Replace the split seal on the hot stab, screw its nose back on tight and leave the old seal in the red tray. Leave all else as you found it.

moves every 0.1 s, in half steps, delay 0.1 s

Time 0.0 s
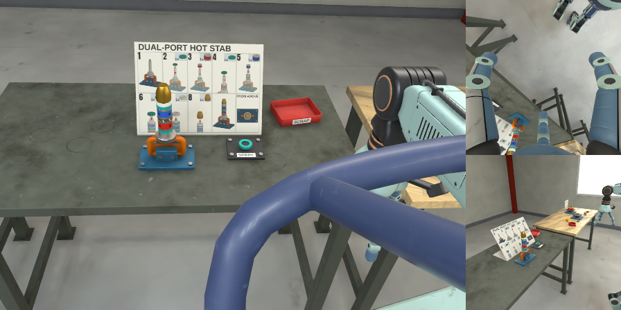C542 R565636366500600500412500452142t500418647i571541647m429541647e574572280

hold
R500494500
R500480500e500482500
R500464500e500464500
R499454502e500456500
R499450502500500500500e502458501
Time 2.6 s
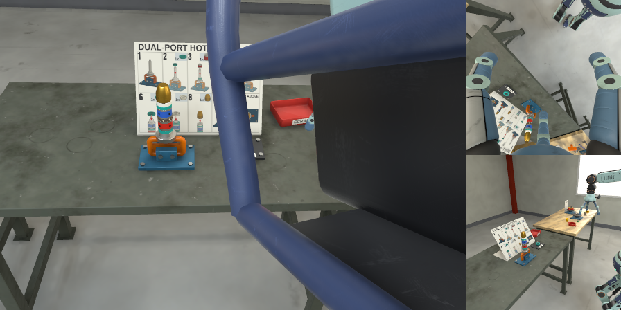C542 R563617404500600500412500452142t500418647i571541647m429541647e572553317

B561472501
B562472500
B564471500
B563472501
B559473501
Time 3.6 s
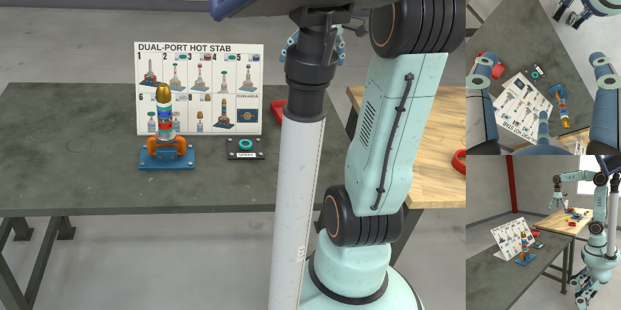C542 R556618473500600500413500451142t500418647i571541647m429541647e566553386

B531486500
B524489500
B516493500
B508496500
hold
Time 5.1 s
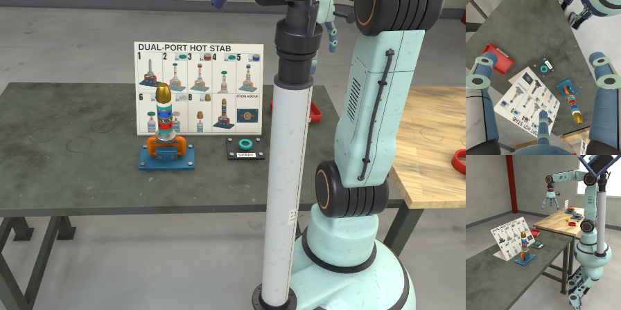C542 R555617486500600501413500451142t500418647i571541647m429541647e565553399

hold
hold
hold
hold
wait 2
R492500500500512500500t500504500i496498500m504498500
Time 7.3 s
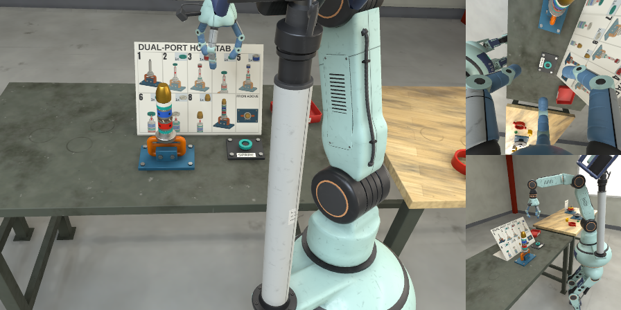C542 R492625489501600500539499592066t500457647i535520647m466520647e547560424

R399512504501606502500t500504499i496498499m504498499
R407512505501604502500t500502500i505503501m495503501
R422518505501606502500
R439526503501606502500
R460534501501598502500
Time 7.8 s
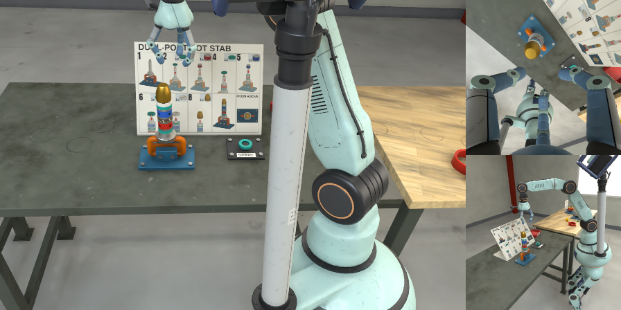C542 R469628490501600500597499526059t500461646i532518646m468518646e534568432

R477538502501584502500
R489532501500562500500
R496522501500540500500
R499512502500518500500
hold
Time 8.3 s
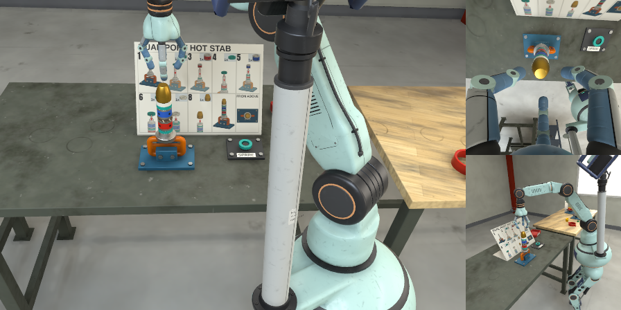C542 R463636490500600500591500458062t500461646i534520646m466519646e529572434

hold
hold
R499508496502502501500t500502500i497498500m503498500
R496520493t500509498i488493497m512493497
R493538490499502502500t500504499i495497499m505497499
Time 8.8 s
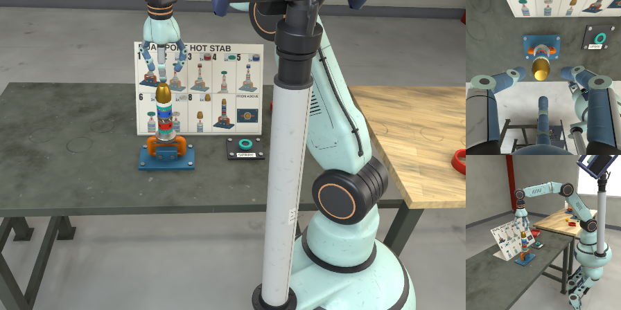C542 R463639489500600501590500456054t500464646i530517646m470517646e530571434

R493554490500504500500t500511497i487493496m513493496
R495560495500504500500t500497502i505503502m495503502
R497556497t500496502
R501542498500502500500
R501528498500504500500
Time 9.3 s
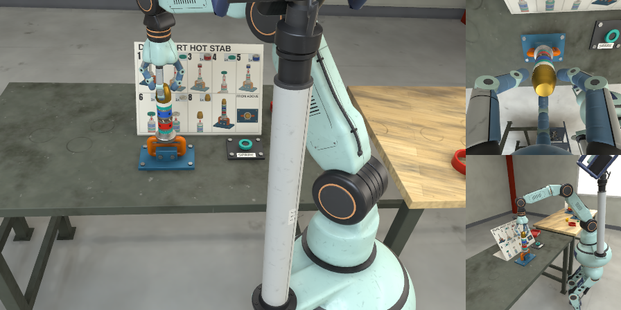C542 R462652488500600500589500454052t500465647i529517646m471517646e528572434

R500514500
hold
hold
hold
Rt500512500i489494500m511494500
hold
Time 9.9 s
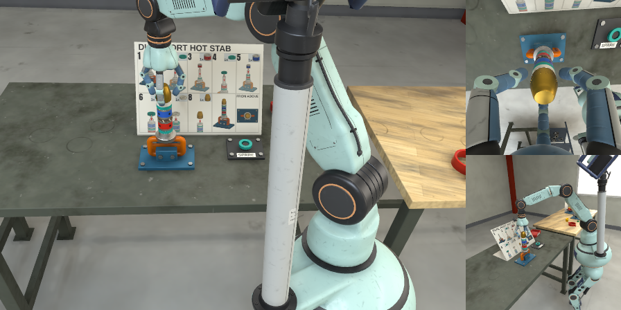C542 R462655488500600500588500452051t500467647i529517647m471517647e528573435

Rt500512500i489493500m511494500
Rt500506497i492495496m508495496
Rt500515493i481488489m517490490
Rt500517491i478487487m520489488
R500498500500494500500t500518492i478486488m520489489
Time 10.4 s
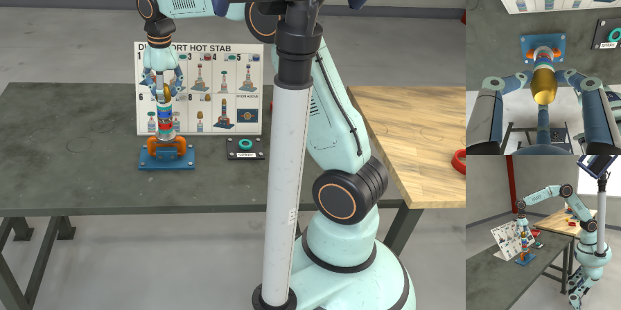C542 R462655488500600500588500452036t500474646i523514647m479512646e528573435

R500498500500482500500t500519491i477485487m521488488
R500498500500464500500i477484486m522489488
R500498500500444500500t500521490i474481484m526488485
R500498500500424500500t500520491i476482485m525489486
R500498500500404500500t500518492i478483487m523490488
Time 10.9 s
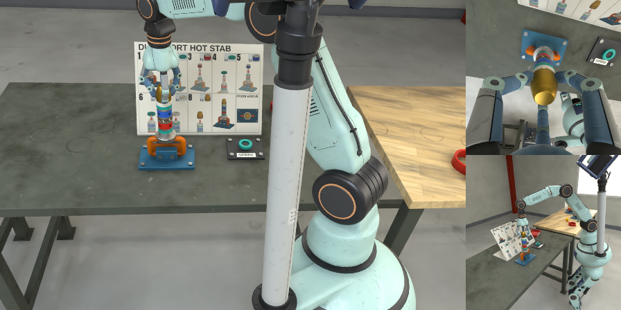C542 R462655488500600500600500493035t500475646i522515646m478511646e528573435

R500498500500396500500
R498498499500394500500t500521490i474480483m526488485
R498498499500392500500t500524488i471479480m529486482
R498498499500394500500t500526486i469477477m532484479
R498498499498392499500
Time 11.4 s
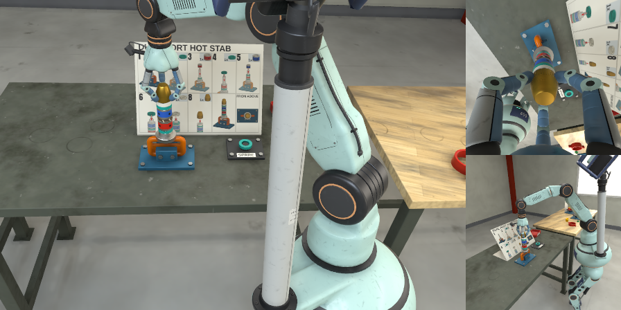C542 R462655488500600501559499581035t500475646i522515646m479512646e528573434

R498498499498394499500
R496498499499392502500
R496498499499392502500
R496498499500392500500
R496498499501394498500
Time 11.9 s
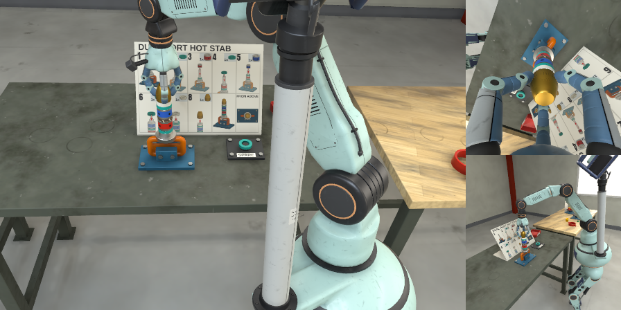C542 R462655488499600501462499592035t500475646i522515646m479512646e528572435

R497498497498392499500
R497498497498392499500
R497498497500392500500i470476478m532485479
R497498495500390500500
R497498495498392499500
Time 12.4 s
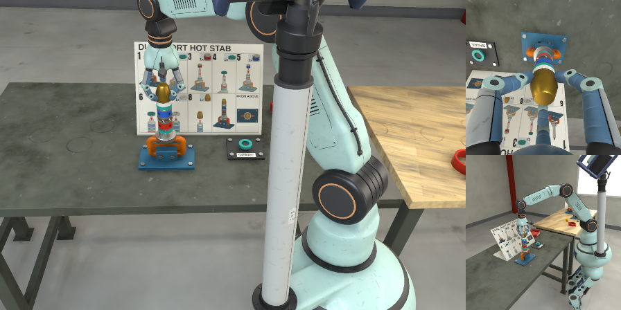C542 R462655488500600501403499526035t500475646i522514646m479512646e528573435

R497498495498392499500
R497498495500394500500
R500498494500394500500
R500498494500394500500
R501498496500392500500
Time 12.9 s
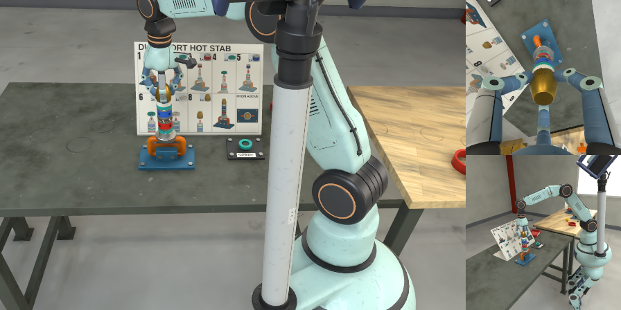C542 R461655488499600500435500424034t500474646i524512646m480513645e528573435

R501498496500392500500
R501498496501394498500i468480478m529483481
R501500496501392498500
R503500497500390500500
R502498499500404500500
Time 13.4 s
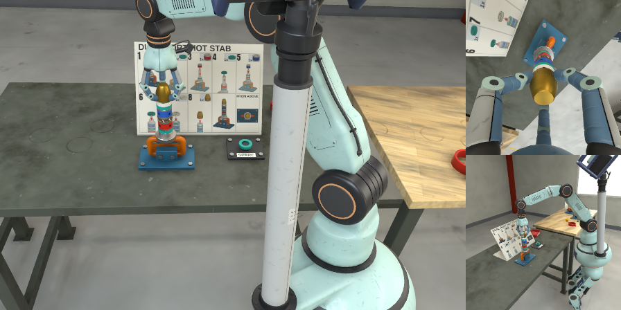C542 R461655488500600501521501402034t500474646i524512646m480513645e528573435

R501500498500426500500
R501500498500454500500
R500500500498480499500t500524488i469482481m526484484
Rt500519492i476486487m519488490
hold
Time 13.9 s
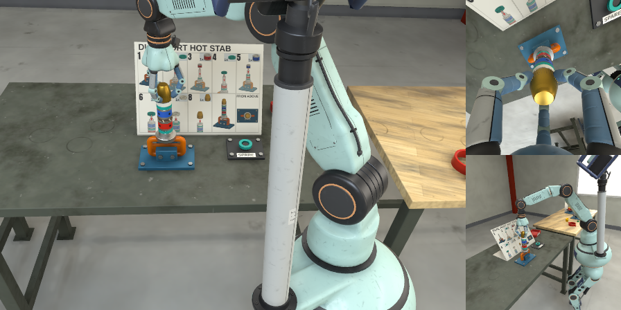C542 R461655488500600500564500423035t500474646i524512646m480513645e528573435

Rm519487489
R502500501t500510496i487492494m510493495
R502498501500504500500t500501500i499500500m501500500
R502498501500508500500t500498500i502501500m499501500
R501498502500510500500t500496500i503502500m497502500
R501498502500522500500
R500498500500540500500
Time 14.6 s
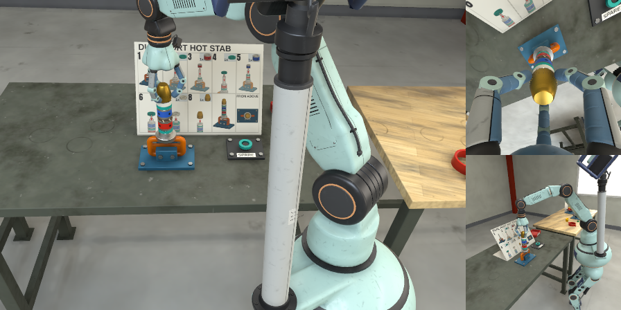C542 R462655488500600500559500419042t500471646i527513646m477515646e528573435

R500500500500564500500m499500500
R500500500500590500500i501501500m498501500
R500500500500604500500t500499500m497501500
R500500500500606500500i500501500
R500500500500608500500i500501500m497500500
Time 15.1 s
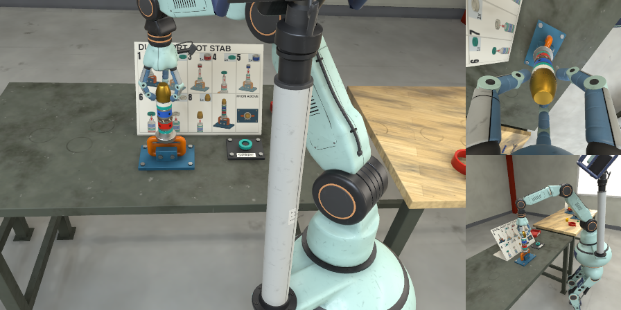C542 R462654488500600500477500403047t500469646i528515646m474516646e528573435

R500500500500610500500t500499500i500501500
R500500500500608500500
R500500500500608500500
R500500500500610500500
R500500500500608500500m500500501
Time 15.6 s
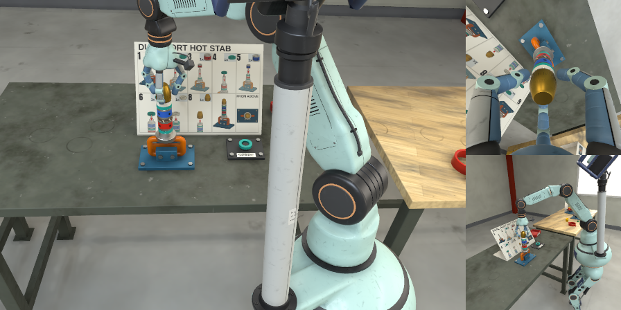C542 R462654488500600500408500461048t500468646i528516646m472516646e528573435

R500500500500608500500
R500500500500608500500
R500500500500610500500
R500500500500608500500
R500500500500610500500
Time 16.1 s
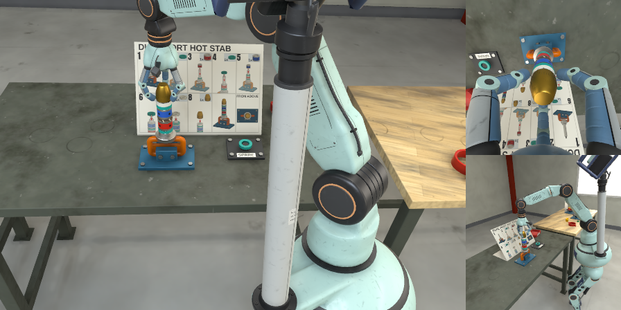C542 R462654488500600500426500567048t500468646i528516646m472516647e528573435

R500500500500610500500
R500500500500610500500
R500500500500606500500
R500500500500608500500
R500500500502610501500
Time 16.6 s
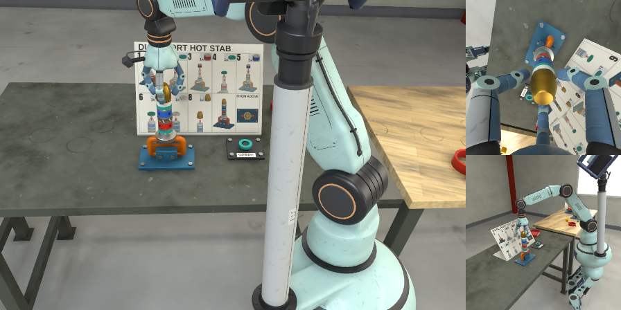C542 R462654488500600500510500600048t500468646i528516646m472516647e528573435

R500500500502608501500
R500500500500608500500
R500500500500608500500
R500500500500610500500
R500500500502608501500
